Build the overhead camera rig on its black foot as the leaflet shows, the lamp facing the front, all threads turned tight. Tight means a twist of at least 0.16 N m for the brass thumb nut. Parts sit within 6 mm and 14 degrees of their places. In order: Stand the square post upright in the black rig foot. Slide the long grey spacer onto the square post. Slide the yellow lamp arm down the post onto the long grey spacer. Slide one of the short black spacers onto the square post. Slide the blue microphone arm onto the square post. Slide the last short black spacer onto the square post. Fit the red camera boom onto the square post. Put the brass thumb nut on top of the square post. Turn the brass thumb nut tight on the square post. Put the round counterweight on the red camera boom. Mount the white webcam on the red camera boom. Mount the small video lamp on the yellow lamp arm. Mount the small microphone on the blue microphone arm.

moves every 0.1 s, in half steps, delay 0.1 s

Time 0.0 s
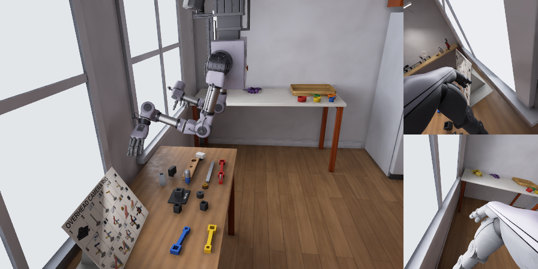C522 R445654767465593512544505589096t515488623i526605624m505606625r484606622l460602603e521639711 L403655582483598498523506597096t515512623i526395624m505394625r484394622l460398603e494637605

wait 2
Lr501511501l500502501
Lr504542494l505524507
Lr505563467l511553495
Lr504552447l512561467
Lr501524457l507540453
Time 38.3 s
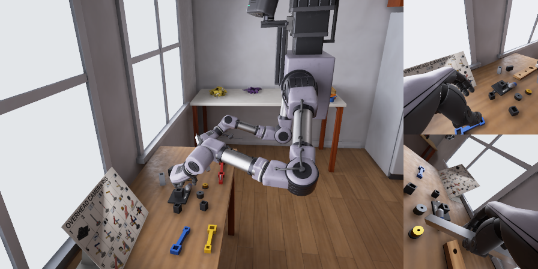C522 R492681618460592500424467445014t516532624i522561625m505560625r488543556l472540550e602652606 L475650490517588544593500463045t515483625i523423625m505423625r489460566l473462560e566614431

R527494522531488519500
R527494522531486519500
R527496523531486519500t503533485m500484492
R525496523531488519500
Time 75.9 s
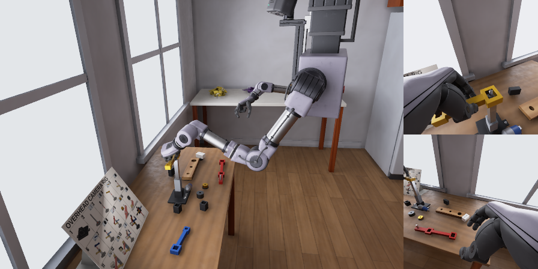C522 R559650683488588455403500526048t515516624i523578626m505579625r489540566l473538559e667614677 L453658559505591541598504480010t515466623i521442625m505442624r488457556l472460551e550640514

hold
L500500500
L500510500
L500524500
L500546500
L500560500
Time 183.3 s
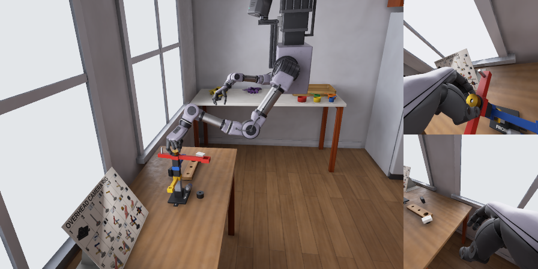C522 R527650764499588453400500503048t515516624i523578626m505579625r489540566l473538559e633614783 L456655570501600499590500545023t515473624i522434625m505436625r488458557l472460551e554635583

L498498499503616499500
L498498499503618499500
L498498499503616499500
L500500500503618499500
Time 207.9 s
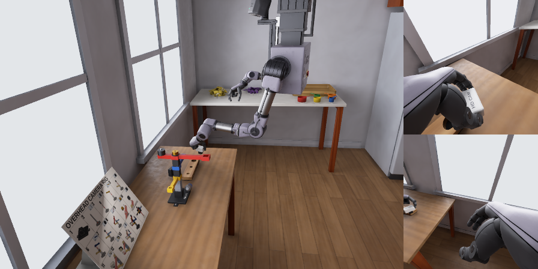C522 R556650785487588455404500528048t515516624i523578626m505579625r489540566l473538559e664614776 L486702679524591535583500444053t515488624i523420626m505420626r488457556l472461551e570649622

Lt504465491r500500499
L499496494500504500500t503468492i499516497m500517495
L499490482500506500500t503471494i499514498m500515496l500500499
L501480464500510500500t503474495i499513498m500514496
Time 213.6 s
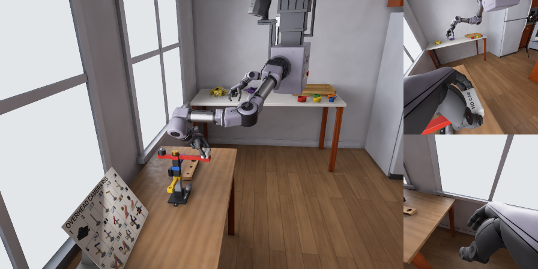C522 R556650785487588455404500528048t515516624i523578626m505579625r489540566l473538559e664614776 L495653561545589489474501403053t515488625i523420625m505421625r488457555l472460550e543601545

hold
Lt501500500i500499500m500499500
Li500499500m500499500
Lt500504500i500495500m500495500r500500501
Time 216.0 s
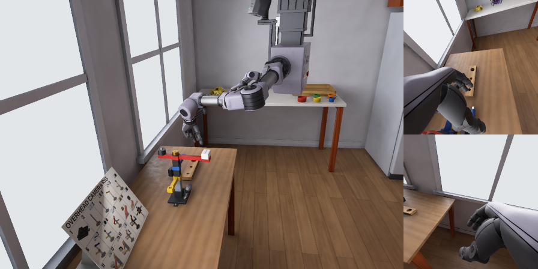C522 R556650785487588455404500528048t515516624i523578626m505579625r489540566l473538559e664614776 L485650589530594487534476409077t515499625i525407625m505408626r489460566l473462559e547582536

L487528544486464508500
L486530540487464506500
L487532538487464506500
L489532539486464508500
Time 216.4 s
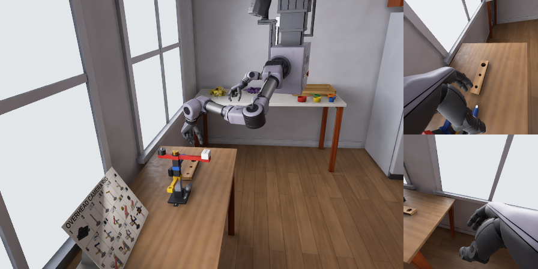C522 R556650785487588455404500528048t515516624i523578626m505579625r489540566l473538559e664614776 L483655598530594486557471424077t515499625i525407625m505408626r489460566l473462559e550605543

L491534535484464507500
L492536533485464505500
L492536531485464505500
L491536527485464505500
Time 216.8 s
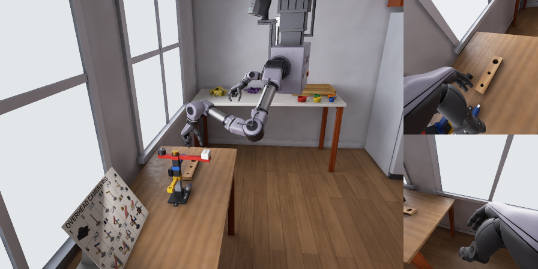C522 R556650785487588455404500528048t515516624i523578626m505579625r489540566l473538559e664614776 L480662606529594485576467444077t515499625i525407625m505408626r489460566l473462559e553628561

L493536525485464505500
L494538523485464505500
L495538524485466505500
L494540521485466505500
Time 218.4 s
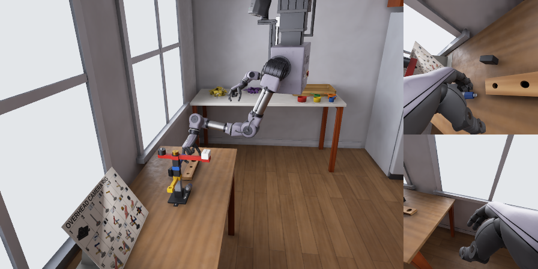C522 R556650785487588455404500528048t515516624i523578626m505579625r489540566l473538559e664614776 L476690620534592480584480550077t515499625i525407625m505408626r489460566l473462559e559646619

L497526504486464508500
L498524502487466506500
L500522502487464506500
L500518502487466506500
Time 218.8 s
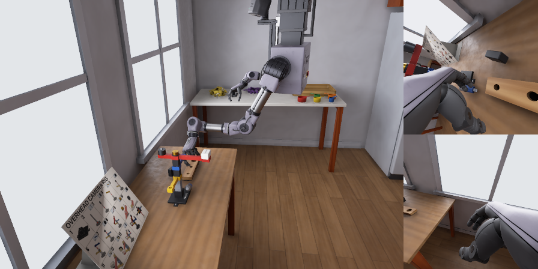C522 R556650785487588455404500528048t515516624i523578626m505579625r489540566l473538559e664614776 L476696621535591480569489571077t515499625i525407625m505408626r489460566l473462559e554643625

L500516502487468506500
L500512502489476504500
L500508500493482503500
L500506500498490502500
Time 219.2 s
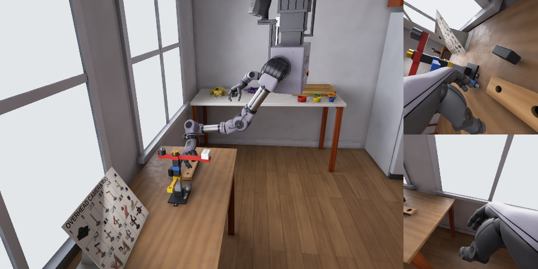C522 R556650785487588455404500528048t515516624i523578626m505579625r489540566l473538559e664614776 L476699621537591480553497585077t515499625i525407625m505408626r489460566l473462559e548640629

hold
hold
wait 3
L500500498
hold
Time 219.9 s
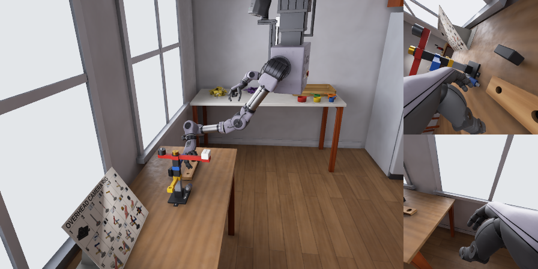C522 R556650785487588455404500528048t515516624i523578626m505579625r489540566l473538559e664614776 L476700621537591480548499588077t515499625i525407625m505408626r489460566l473462559e547639630

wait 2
B501500500
B508502500
B522506500
L494498501 B537510499
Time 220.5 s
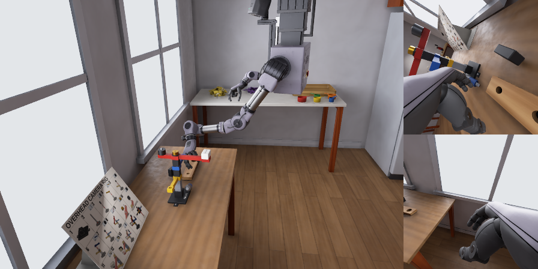C522 R556650785487588455404500528048t515516624i523578626m505579625r489540566l473538559e663614777 L475700621537591480548499588077t515499625i525407625m505408626r489460566l473462559e546639630

B550513499
B557514499
B558514499
B553513499
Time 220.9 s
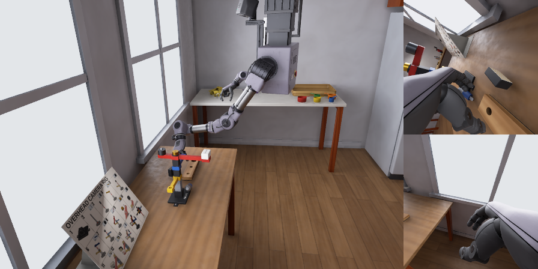C522 R537650789487588455404500528048t515516624i523578626m505579625r489540566l473538559e645614780 L456700625537591480548499588077t515499625i525407625m505408626r489460566l473462559e527639634

B544511499
B530508499
B513503499
hold
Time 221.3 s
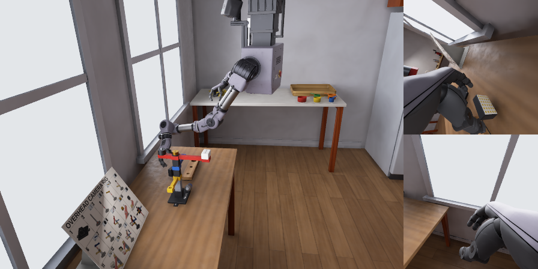C522 R518650793487588455404500528048t515516624i523578626m505579625r489540566l473538559e627614784 L436699630536591480549500587077t515499625i525407625m505408626r489460566l473462559e508639638

hold
hold
hold
hold
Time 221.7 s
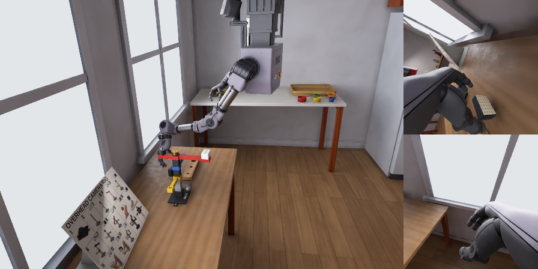C522 R518650793487588455404500528048t515516624i523578626m505579625r489540566l473538559e626614784 L437700630537591480549499587077t515499625i525407625m505408626r489460566l473462559e508639638

hold
L503508496
L505518493
L512534488
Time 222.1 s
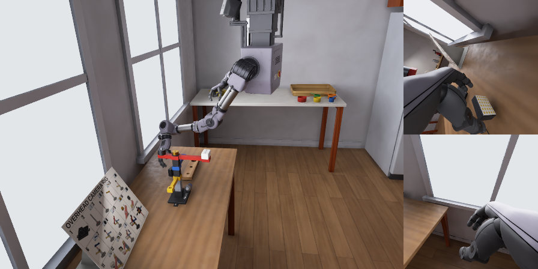C522 R518650793487588455404500528048t515516624i523578626m505579625r489540566l473538559e626614784 L437701629537591480549499587077t515499625i525407625m505408626r489460566l473462559e508639638

L517544487
L519546487
L516540491i500502500m500501500
L509528494i500501500
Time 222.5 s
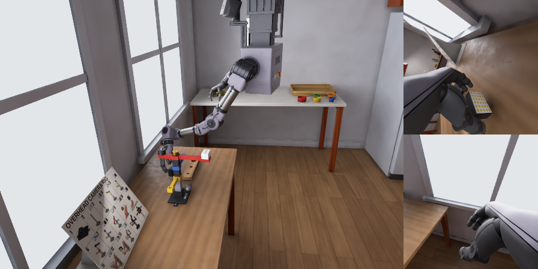C522 R518650793487588455404500528048t515516624i523578626m505579625r489540566l473538559e626614784 L440709627537591480549499587077t515499625i525407625m505408626r489460566l473462559e509640637

L505514497t501489501i500506501m500506500r500500499l500500499
L502506498t501500500i500501500m500501500r500499500l500500501
Lt500500499
Lt500489500i500507500m500507499r500500499l500500499
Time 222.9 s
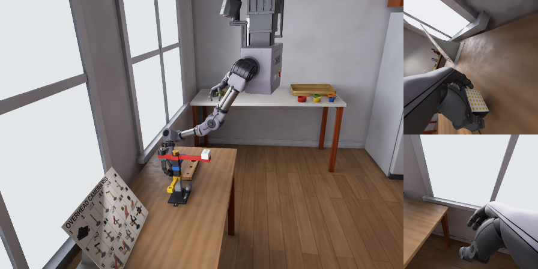C522 R518650793487588455404500528048t515516624i523578626m505579625r489540566l473538559e626614784 L441712626537591480549500587069t515495625i524411626m505411626r489460566l473462559e510640637

Lt500502500i500501500m500502500r500501500l500501500
Lt500499500i500503500m500504500
Lt500501499i500503499m500504500r500500501l500500501
Lt500494499i499507500
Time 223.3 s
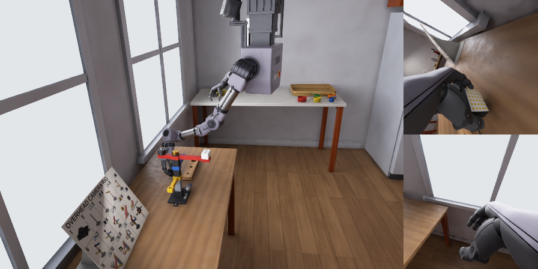C522 R518650793487588455404500528048t515516624i523578626m505579625r489540566l473538559e626614784 L441712626537591480549499587065t515494625i524414626m505414625r489460566l473463559e510640637

Lt500490500i500505500m500505500
Lt500495500i499505500m500505500
Lt500493500
Lt502476496i499513498m500512497r500500497l500500498
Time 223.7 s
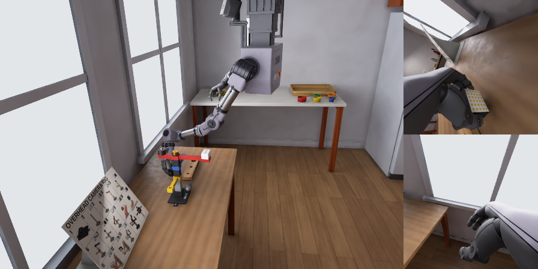C522 R518650793487588455404500528048t515516624i523578626m505579625r489540566l473538559e626614784 L441712626537591480549499587055t515489625i524419625m505419625r489460566l473462560e510640637

Lt503459489i498520496m500519494
Lt504455486i498523495m500521493r500500497l500500497
L500498500t504454485i498525495m500523493r500500497
L500496500t505457486i498524495m500522493r500500497l500500498
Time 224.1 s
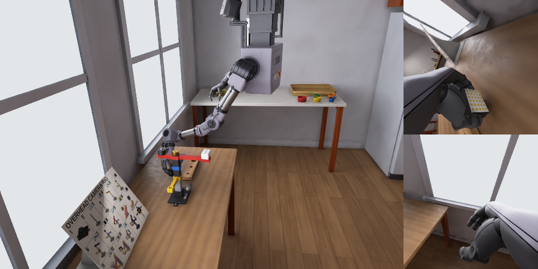C522 R518650793487588455404500528048t515516624i523578626m505579625r489540566l473538559e626614784 L441712626537591480549499587052t514487624i523420625m505420625r489460563l473462557e510640637

L500490500t504462490i498520497m500519495r500500497l500500498
L500480500t504469493i499516498m500516496r500500497l500500498
L500468500t503478497i499512499m500511498l500500498
L500456500t503484498i499509499m500509499r500499497l500499498
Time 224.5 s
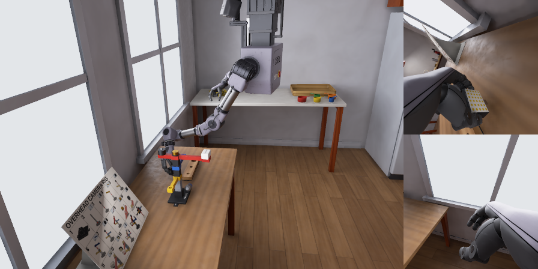C522 R518650793487588455404500528048t515516624i523578626m505579625r489540566l473538559e626614784 L441709626537591480549499587052t514487625i523420625m505420625r489460559l473462555e511641636

L500450500t502488499i499507499m500507499l500499498
L500460500t501490499i499506499m500505499l500499498
L498474500t501485498i499508499m500507498r500498499
L500486498t502475495i499513498m500512497l500499499
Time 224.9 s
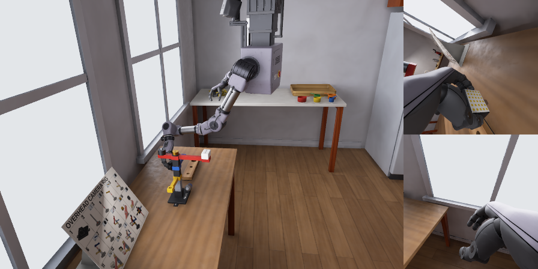C522 R518650793487588455404500528048t515516624i523578626m505579625r489540566l473538559e626614784 L441701626536591480549499587054t515489625i523420625m505420625r488459557l473461552e513642635

Lt503462490i498519497m500518495r500499500
Lt503457488i498522496m500520494
Lt503459488
L500498500t503463490i498520496m500518495l500499499
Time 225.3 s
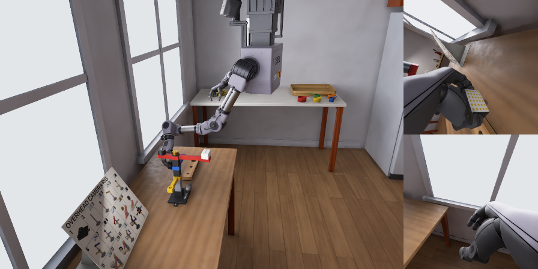C522 R518650793487588455404500528048t515516624i523578626m505579625r489540566l473538559e626614784 L441700626537591480549499587052t515487624i523420625m505420625r488457556l472461552e513642635

L500486500t504468493i499517498m500516496r500499499
L500470500t503474495i499514498m500513497
L498448500t503479497i499511499m500510498
L496432497501502496500t502484498i499509499m500508498
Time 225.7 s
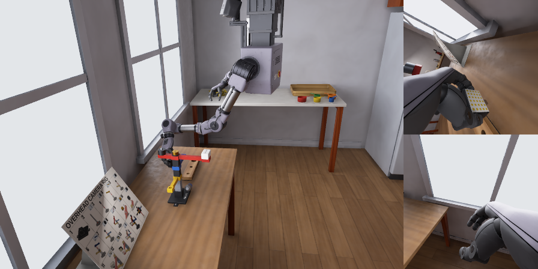C522 R518650793487588455404500528048t515516624i523578626m505579625r489540566l473538559e626614784 L441696626537591480549499587052t515487624i523420625m505420625r488457556l472460551e514643634

L493434493503508492500t501487499i499508500m500507499
L492450486506514487500t501485498i499508499
L490474480508520481500t501478497i499512499m500510498
L486494475508526477500t502467493i499516497m500515496r500501501l500500501
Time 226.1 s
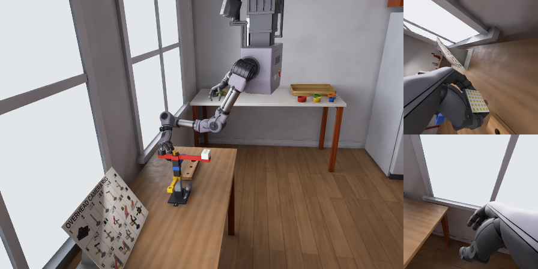C522 R518650793487588455404500528048t515516624i523578626m505579625r489540566l473538559e626614784 L441684624541589480554494584053t516488624i523420626m505420625r488457556l472460551e513643633

L485504473511528476500t503462490i499519496m500518495
L485506471511530476500
L485506469513530476500t503464491m500517495
L485506471513530476500t503467492i499517497m500516495r500499499l500500499
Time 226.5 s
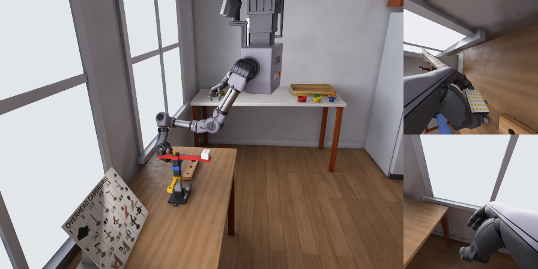C522 R518650793487588455404500528048t515516624i523578626m505579625r489540566l473538559e626614784 L438684618552582477568477570052t515487624i523420625m505420625r488458556l472460552e509641628

L485504469512530478500t503471494i499515498m500514497
L483502468512532480500t502476496i499513498m500512497
L485500469512532480500t502480497i499511499m500510498
L484498466512532480500t502482498i499509499m500509498
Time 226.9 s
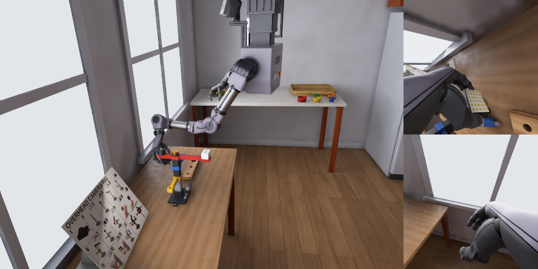C522 R518650793487588455404500528048t515516624i523578626m505579625r489540566l473538559e626614784 L436685613558577473575462554052t515488624i523420625m505420625r488457556l472460551e505640622

L484498466513532482500t502483498m500508498
L484498466513532484500t501481497i499510499m500509498
L484496466513534484500t502473495i499514498m500513497
L482496466513534484500t502467493i499517497m500515496
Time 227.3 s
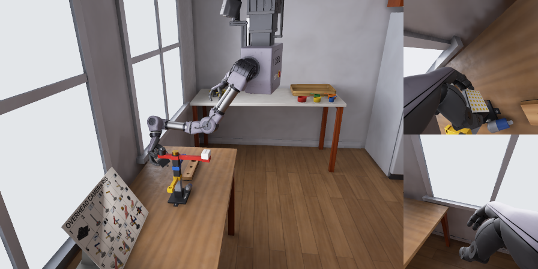C522 R518650793487588455404500528048t515516624i523578626m505579625r489540566l473538559e626614784 L432684605561571464579446529053t515488624i523420626m505420625r488457555l472460551e502638616

L482494464513534484500t503465492i499518497m500517496
L482494464513534486500
L482492464512536488500t503467492m500516496
L482492464512536488500t503468493i499516497m500515496
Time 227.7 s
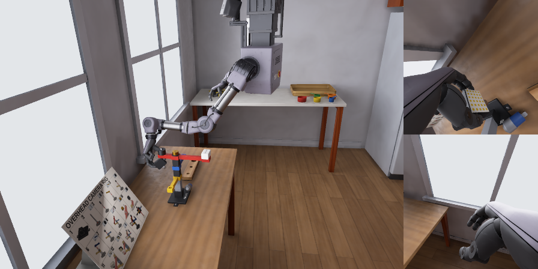C522 R518650793487588455404500528048t515516624i523578626m505579625r489540566l473538559e626614784 L428683597559568456577436504052t515488624i523421625m505421625r488457555l472460551e498635610

L480490464512536490500t503471494i499515497m500514496
L480488464514536490500t502474495i499514498m500513497
L480488464514536492500t502477496i499512498m500511497
L480488464513536494500t502478497i499511499
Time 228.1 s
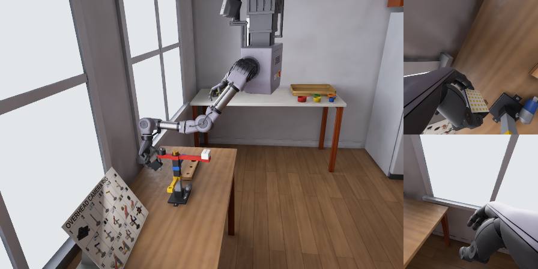C522 R518650793487588455404500528048t515516624i523578626m505579625r489540566l473538559e626614784 L424681589551568447569431478052t515488624i523420625m505421625r488457555l472460551e495631604

L480488464513536494500t502479497m500510498
L480486464513536496500
L478484465511538496500t502477497m500511498
L478484465511538498500t502473495i499514498m500513497
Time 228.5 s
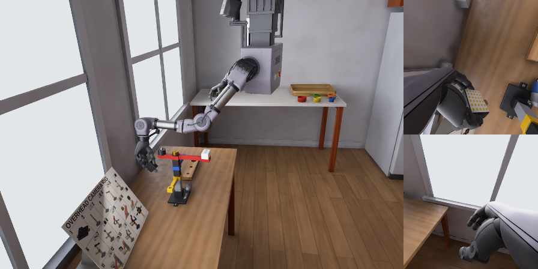C522 R518650793487588455404500528048t515516624i523578626m505579625r489540566l473538559e626614784 L419679582539572442558432455053t515488624i523420625m505420625r488457555l472460551e493628598

L476482465512538500500t503470494i499515498m500514496
L476480463512538502500i499516498m500515496
L478478465512538502500
L478478467509538504500
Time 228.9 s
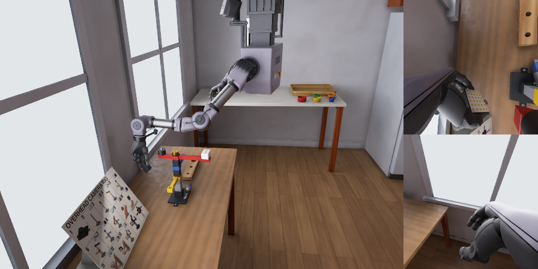C522 R518650793487588455404500528048t515516624i523578626m505579625r489540566l473538559e626614784 L414675574522576439543436436052t515488624i523420626m505421625r488457555l472460551e491624592

L478478467509538504500
L478480467511538504500
L488490467513536505500t502472495i499514498m500513497
L502502466514534503500
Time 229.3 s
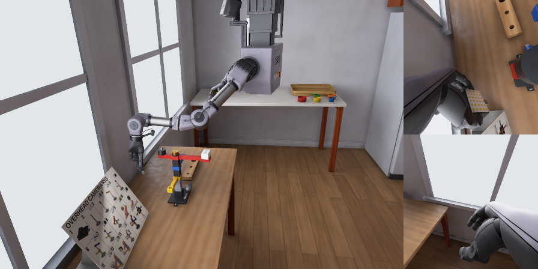C522 R518650793487588455404500528048t515516624i523578626m505579625r489540566l473538559e626614784 L409671568504581442525443422052t515488624i523420626m505421625r488457555l472460551e489619586

L523522462518532499500
L538536458523530496500t502474495
L553542457527528497500
L556538460529526497500i499513498
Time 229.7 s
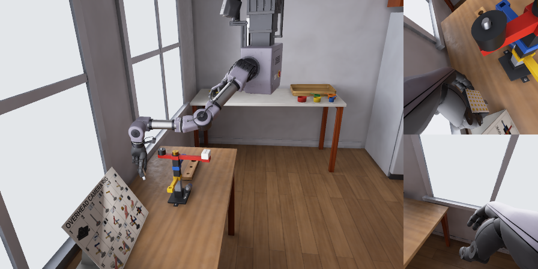C522 R518650793487588455404500528048t515516624i523578626m505579625r489540566l473538559e626614784 L414676560493588454506454411053t515488624i523420626m505420625r488457555l472460551e493616576

L561530458531526500500t503474495
L556520460532524504500
L552508463531522510500
L547496464530520514500
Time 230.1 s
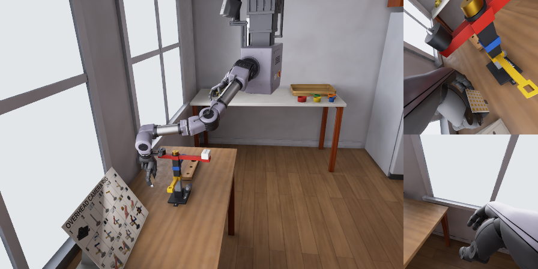C522 R518650793487588455404500528048t515516624i523578626m505579625r489540566l473538559e626614784 L425682553485596476489474404053t515488624i523420626m505421625r488457555l472460551e501611563

L541482465529518518500
L530470469529516520500
L521462475527512521500
L512460482522508522500
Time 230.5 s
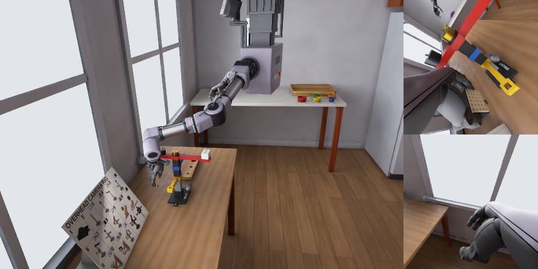C522 R518650793487588455404500528048t515516624i523578626m505579625r489540566l473538559e626614784 L432678547470595498479491403053t515488624i523420626m505421625r488457555l472460551e507601551

L505468487515506517500
L501478492510504512500
L500488500
L500494500504500503500
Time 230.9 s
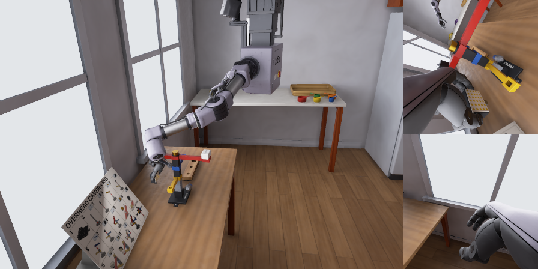C522 R518650793487588455404500528048t515516624i523578626m505579625r489540566l473538559e626614784 L432672545459591508476498403053t515488624i523420626m505421625r488457555l472460551e509593547

L500500502502500500500
hold
B498500500
B490497500
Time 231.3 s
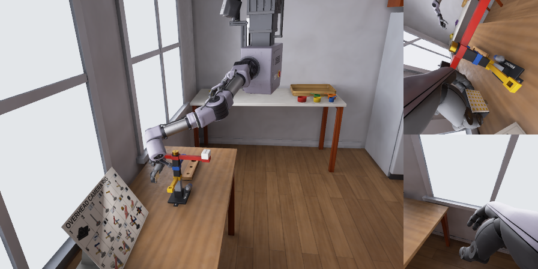C522 R518650793487588455404500528048t515516624i523578626m505579625r489540566l473538559e626614784 L432672545459591509476499403053t515488624i523420626m505421625r488457555l472460551e509593546

B476494500
B463491500
L507502497 B458490501
B464491501
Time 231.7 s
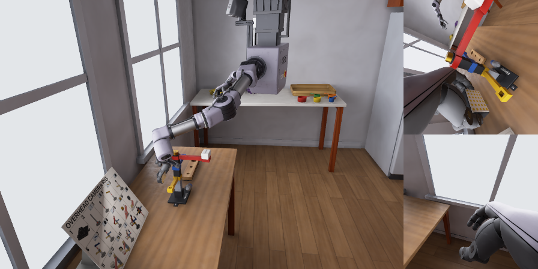C522 R529650791487588455404500528048t515516624i523578626m505579625r489540566l473538559e635614782 L443672543459591509476499403053t515488624i523420626m505421625r488457555l472460551e518593545

Lt501475496m500512497 B479494500
hold
hold
hold
